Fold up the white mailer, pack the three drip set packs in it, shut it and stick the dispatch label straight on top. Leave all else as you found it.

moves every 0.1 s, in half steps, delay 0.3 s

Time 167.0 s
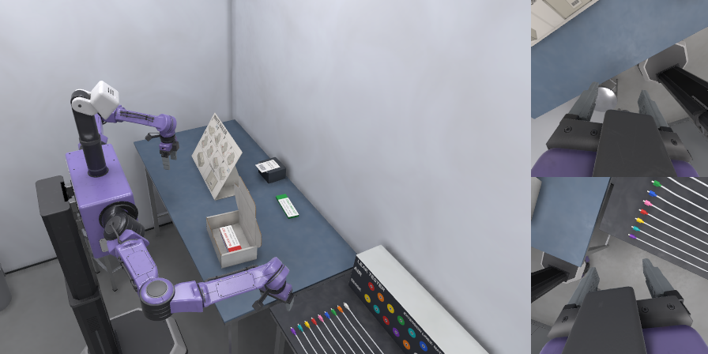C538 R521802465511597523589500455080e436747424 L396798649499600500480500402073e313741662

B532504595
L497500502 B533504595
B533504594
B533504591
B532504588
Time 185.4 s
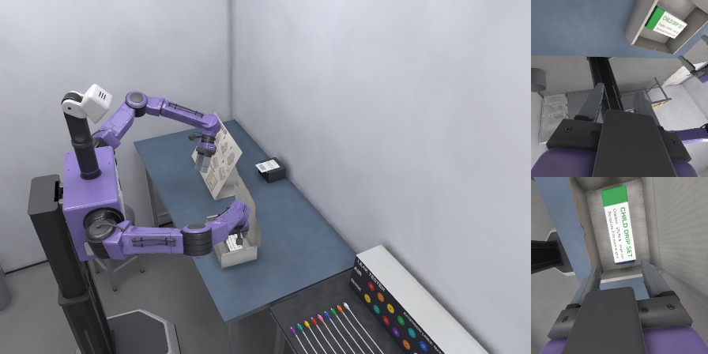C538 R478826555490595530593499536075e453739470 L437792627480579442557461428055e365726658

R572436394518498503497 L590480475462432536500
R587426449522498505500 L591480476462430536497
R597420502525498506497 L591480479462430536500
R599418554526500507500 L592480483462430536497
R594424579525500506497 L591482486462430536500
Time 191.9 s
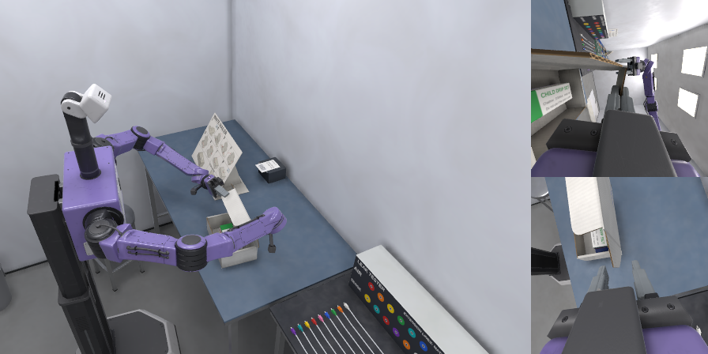C538 R505801541484584553593495536044e451740458 L468803598564492424479403492006e361770658

L507476505476498560500
hold
hold
hold
hold
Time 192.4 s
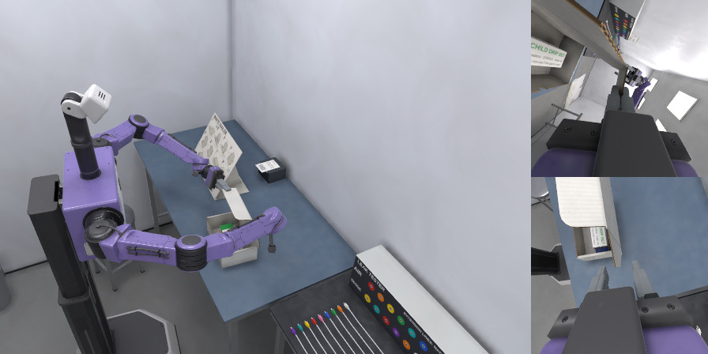C538 R505801541484584553593495536044e451740458 L469797599564511424530405511006e361756661

hold
L500500500500500500526
L497498505501500502530
R500500500 L473492534500502503500
L453484563
L449484574509512495500
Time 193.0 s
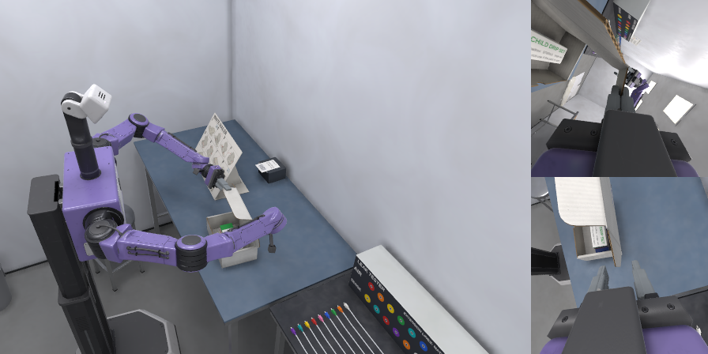C538 R505802541484584553593495536044e451740458 L469797599564512424533407513007e361755661

L460488568522522485500
L477494549534532473500
L493500533544540465503
L502504522549544459500
L505508519550546457500
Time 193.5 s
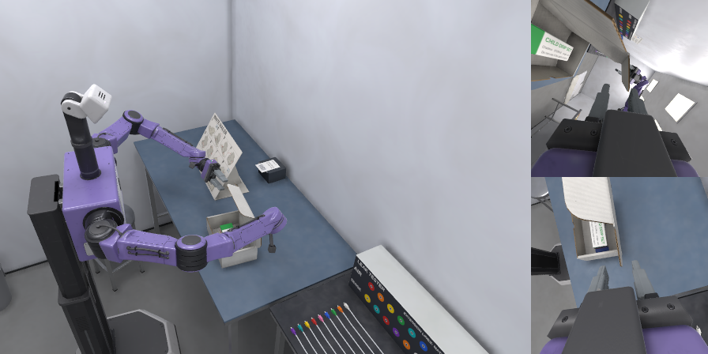C538 R505801541484584553593495536044e451740458 L463795608561514422533406509035e355752663

L505508519552546456500
L506508521552546456500
L509510521552546456500
L512510521552546456500
L512510521552546456500
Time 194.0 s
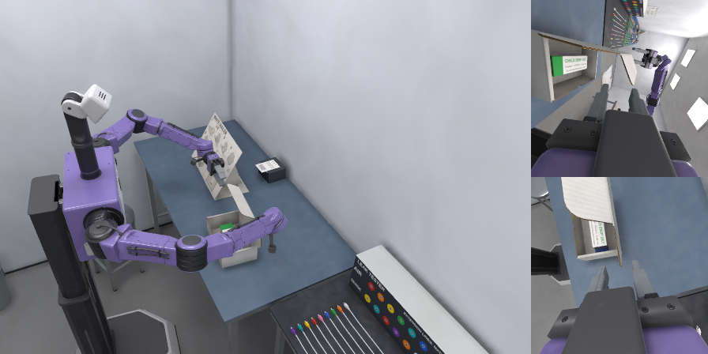C538 R505802541484584553593495536044e451740458 L462796613543525414506403475038e361749662

L513510523552546456503
L514510524552546456500
L514510524552546456500e533490487
L514510524552546456500
L516510526552546456500
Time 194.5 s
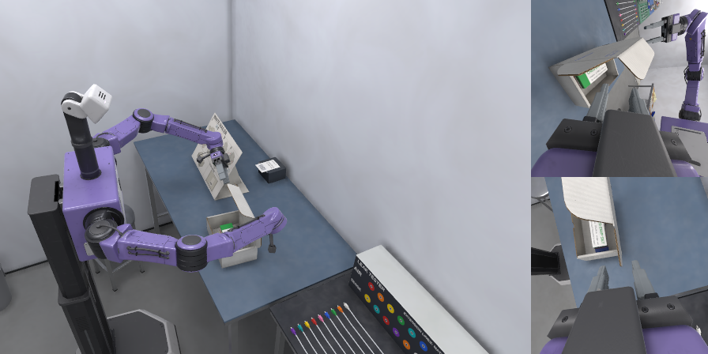C538 R505802541484584553593495536044e451740458 L464797617527544415468420448041e369747659

L517510528552544456500
L517510528552546456500
L518510529552546456500
L518510529552546456503
L520508528553546455500
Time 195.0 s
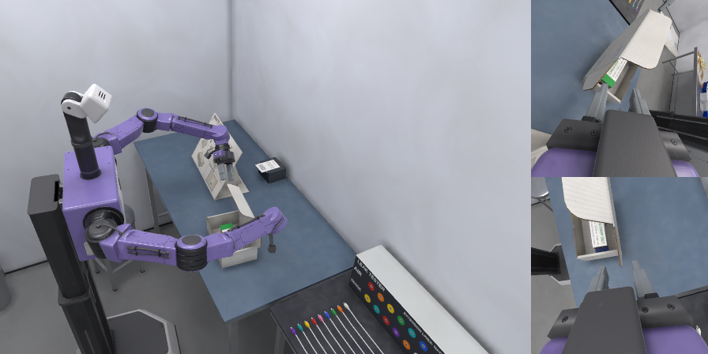C538 R505802541484584553593495536044e451740458 L467799622519564426433453442041e375745656

L518506526550544457500
L515504522538532467500
hold
hold
hold
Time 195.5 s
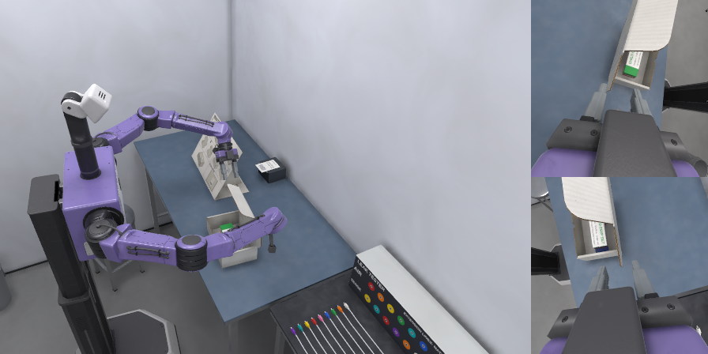C538 R505802541484584553593495536044e451740458 L471801627521581445410494457044e377741655

L500500500
hold
hold
hold
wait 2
R499500498 L502500499
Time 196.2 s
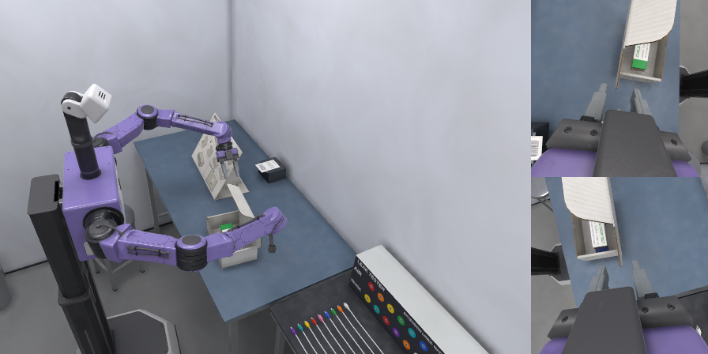C538 R505802541484584553593495536044e451740458 L472801629524584451407505464044e376740655

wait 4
R499514511498502501497 L507514492500500503497
R499530521e507518522 L515530483498502504496
R497542528498502504500e509524531 L517542476
R495546529e508530527 L518546475
R494544531e505526522 L516544475500500500500
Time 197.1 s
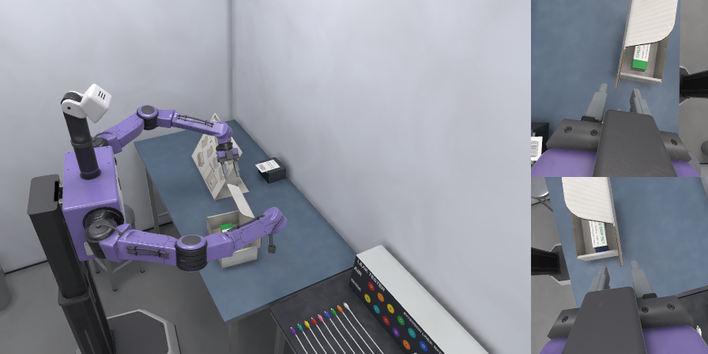C538 R505802541484584552593495536041e451740458 L472802628523584451407505464040e376741655

R493540526500500500500e505520522 L511542476e514518492
R492530519 L505532481
R494518512500500500496 L503518488500500500496
hold
R500502503500500500496 L502502499500500500496
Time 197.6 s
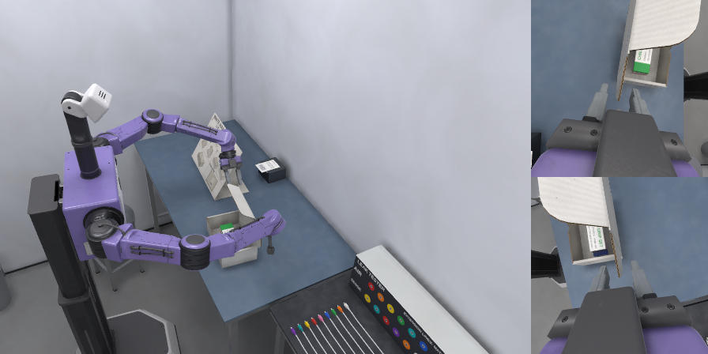C538 R504810546483584552594497535041e453744463 L475810624522584450406504465040e381744652

hold
R499500498500500500496 L500500500500500500496
hold
R500500500500500500496 L500500500500500500496
hold
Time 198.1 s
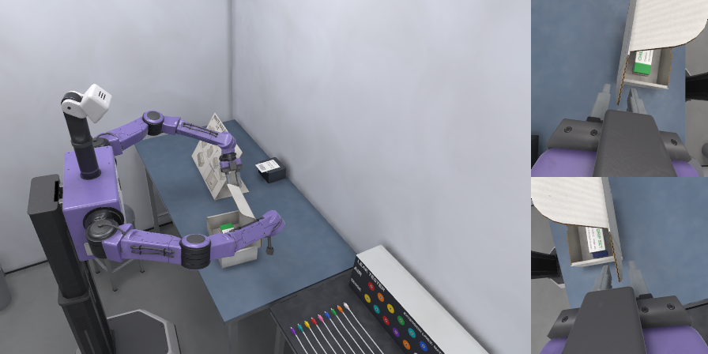C538 R504812547483584552594497535030e453745464 L476812623522584450406503465029e382745652

R500500500500500500496 L500500500500500500496
hold
R500500500500500500496 L499500498500500500496
hold
R500500500500500500496 L499500498500500500496
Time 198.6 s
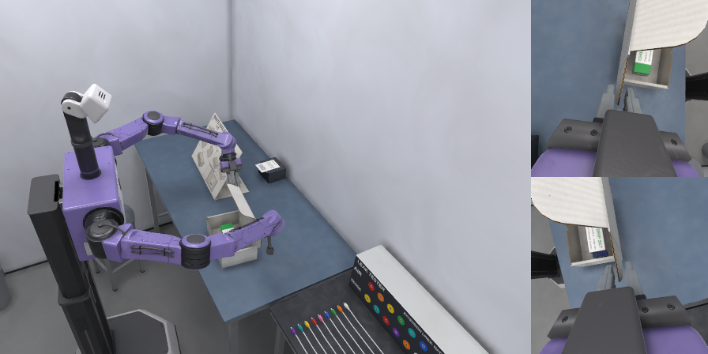C538 R504812547483584552594497535022e453745464 L476812623522584450406503465021e382745652

hold
R500500500500500500496 L500498500500500500496
hold
R500498500500500500497 L500498500500500500497
L500500500
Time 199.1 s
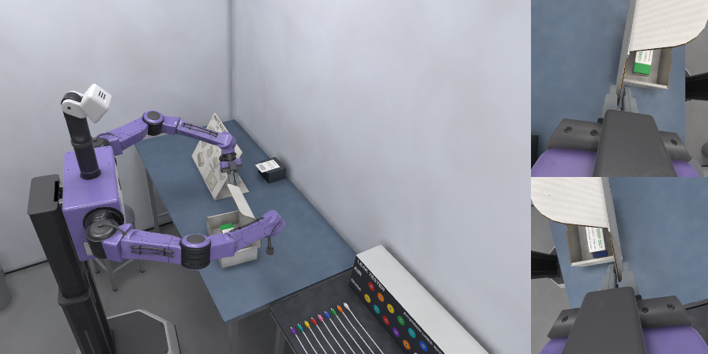C538 R504812547483584552594497535009e453745464 L476812622522584450406503465008e382745652

R499498498500500500497 L500500500500500500497
hold
R497500500502504499500 L497500500500496500500
R488502497502522496505 L488502494502478496505
R476502496507542492500 L477504487501458492500
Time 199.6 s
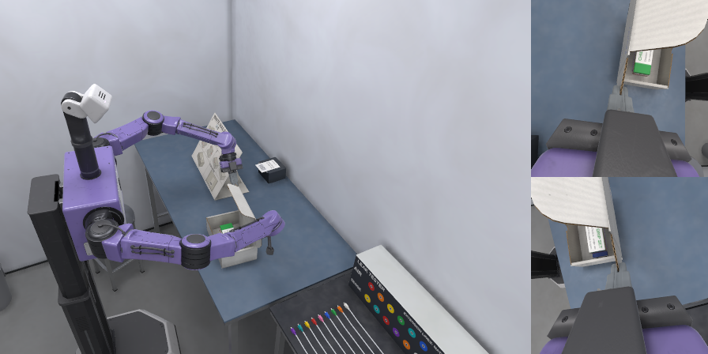C538 R504812547483584552593497535002e453745464 L476812623522584450406503465002e382745652

R464504493507558489500 L467506481500440487500
R455504492510568490500 L461506477499432486500
R453506496511572491500e473438440 L462508474497428487500e431458529
R457506501511572494500 L468508472496430488500e453450515
R464504506510562497500 L474506474495438491500e473448504
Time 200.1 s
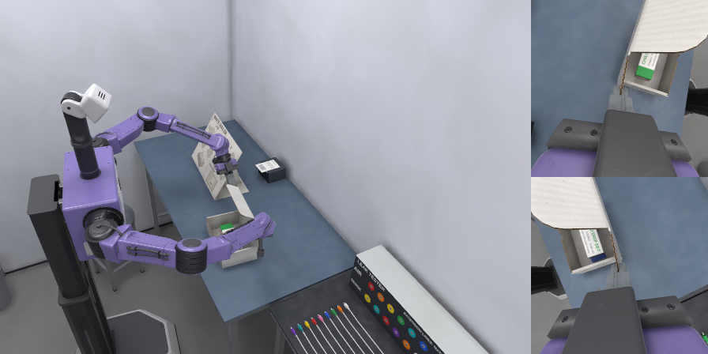C538 R501812546498583556598492516002e451742456 L473812621535583457416508447002e376743656

R469504509509550498500e490404539 L480506478493450495500
R475504507506540501500e490398564 L484506480495460497500
R478504505506536501500e490416562 L487506480495464497500
R472506507505540503500 L487508477495458497500e500500500
R471506508507552502500 L485508471493446495500e501520504
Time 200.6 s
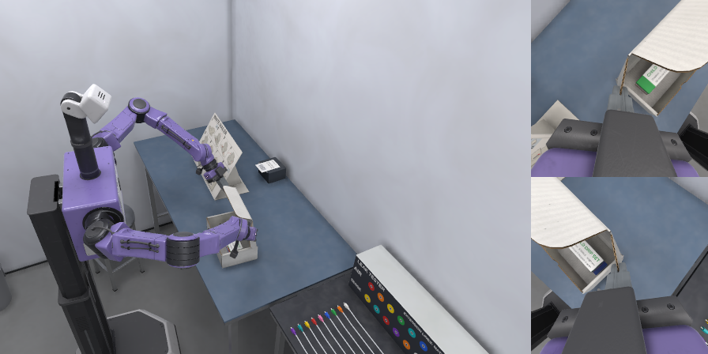C538 R494813546525578557596488473002e447728451 L468813617556579474445512417002e366734659

R469508512511564501500 L487508467492436493500e508536504
R472508517513570500500 L490510465489430493500e526540497
R478508520514572499500 L494510464488430492500
R479506525516572500500 L498510466488430492500
R480508526517572499500 L498510466488430489500
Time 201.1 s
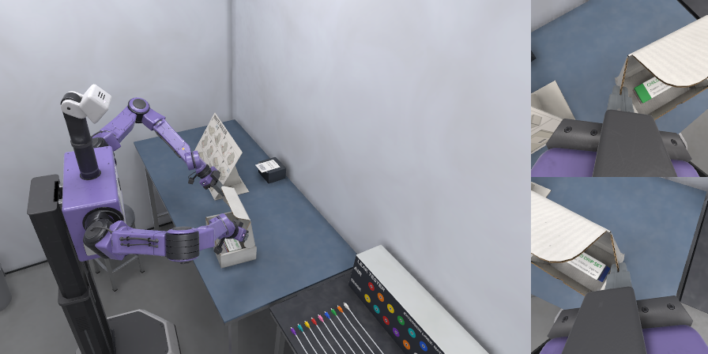C538 R489814547542576550583490444002e447725453 L465814613565575492476510404002e366734659

R480508526519572498500 L500510464489430486500
R477512523519568492500 L497514464491434482500
R475518520522560485500 L493520465493440475500
R469530509525546470500 L482532471500456462500
R464542500526528456500 L472544474507472448500
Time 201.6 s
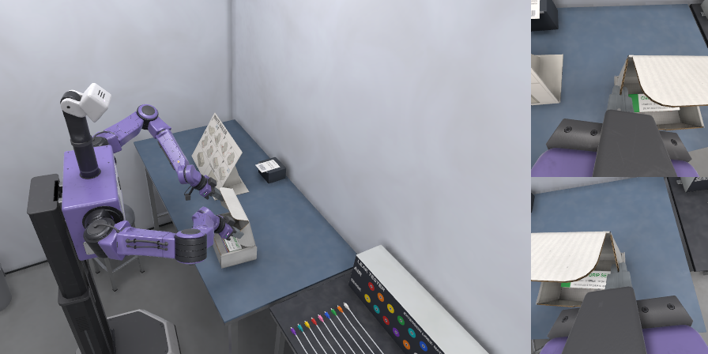C538 R484815551563570532548497412002e451734459 L464815607569570518522503403002e375740656

R461554493528514445500e502610544 L465556479515486439500
R461560490527506438500 L462562482520494435500
R470548491521502450500 L470550485517498448500
R481532495 L480534491
hold
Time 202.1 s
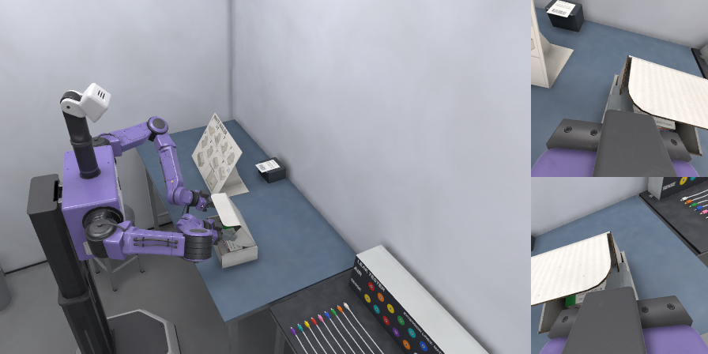C538 R478821552584548525526505403002e454746471 L459821602580548537545495411002e385752649

R496504501
hold
hold
L500500500
hold
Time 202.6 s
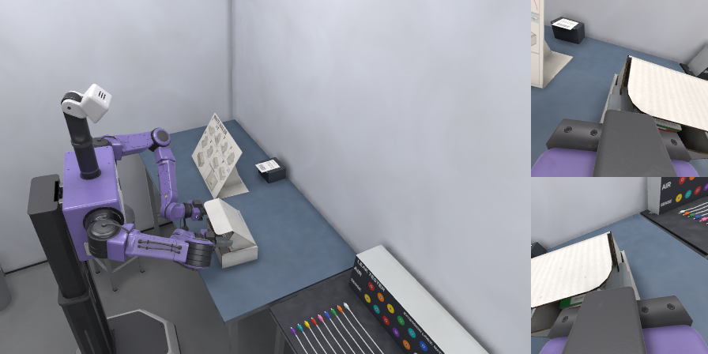C538 R475826551591530528526508404002e453759475 L456826600587530540544492411002e387764645

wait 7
L500500500500500500524
hold
hold
hold
L485494497497500502500
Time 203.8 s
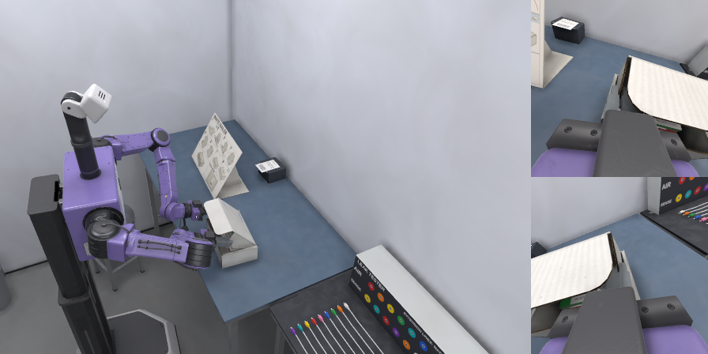C538 R475826551591530528527508404002e453759475 L456826600587530540544492411022e387764645

L456482489491502505500
L437474501478506515496
L438470531461514528500
L456470563444518542496
L476468576433522551500
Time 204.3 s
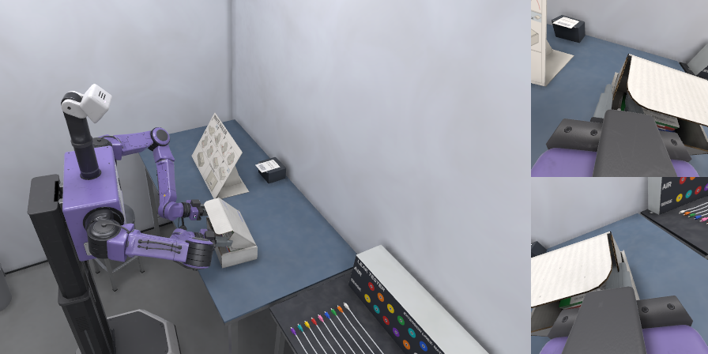C538 R475826551591530528527508404002e453759475 L453825600586532539544491410025e386763646

L492466567427512550496
L506464549426494549500
L519466533429474546496
L529468523432460546500
L535470518435452550500
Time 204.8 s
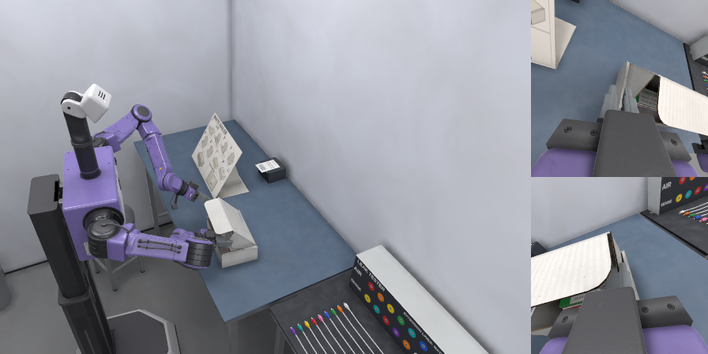C538 R475826551591530528527508404002e453759475 L447820611576564515541472413014e366743660

L540468514436450551500e535452480
L540468509436448551497
L542470502436448551500
L544472491437448550497
L551476477439446549500
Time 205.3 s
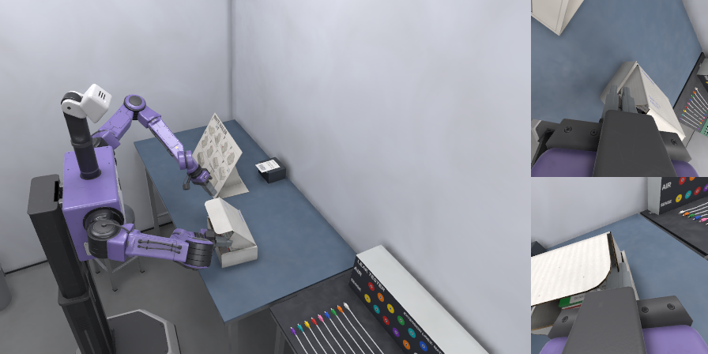C538 R475826551591530527527507404002e453759475 L452815616550587498571458443004e362731660

L559484455445442546500
L571498423452438543500e603510443
L582512394463436540500e617512425
L585522373469434538500e623518410
L582528368475438536500e615522403
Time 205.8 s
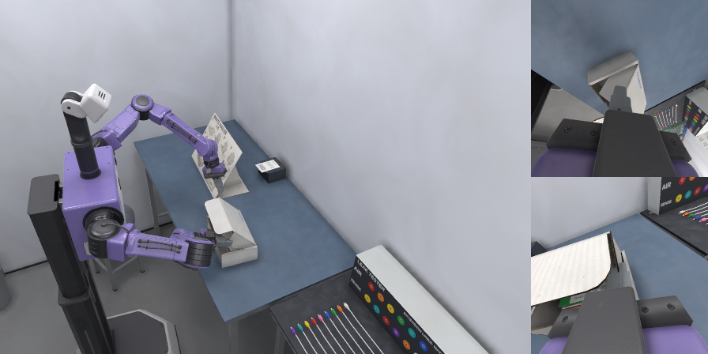C538 R475826551591530527526507404002e453759475 L461811614526594477595471487000e372728655

L567530375480446529500e596520408
L545530393485460522500e573522424
L521530414490474513500e547518447
R500500500502500499524 L505524439
L497518464
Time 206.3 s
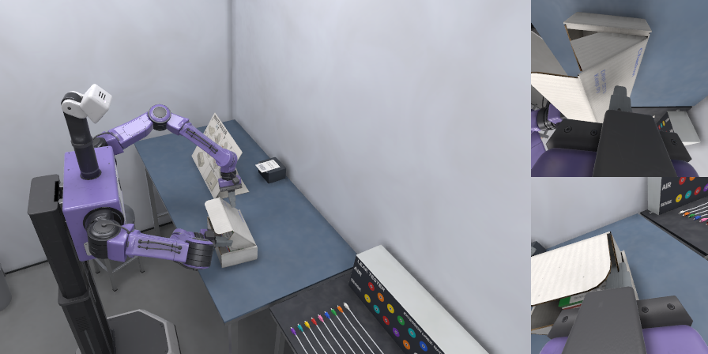C538 R475826551591530528527507404002e453759475 L476815592514593467596495528000e394731640

hold
hold
R481492495
R441480483497496500500
R401470479484488502496
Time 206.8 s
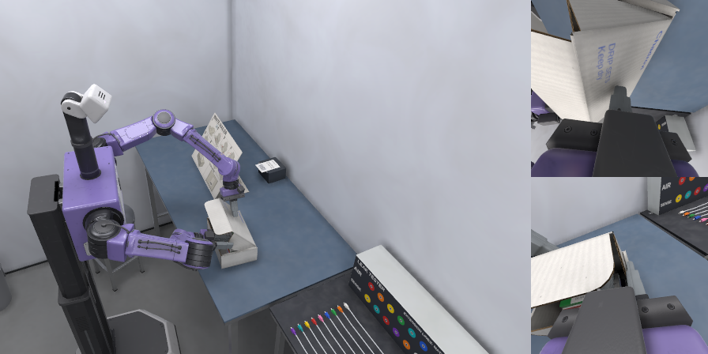C538 R475826551591530528526508404026e453759475 L477818582513593465593500537000e400733633

R375464484461474506500 L499502498
R376462502439462507496 L497500500
R400460516423454510496
R427458525418450512496
R450454530414448515496
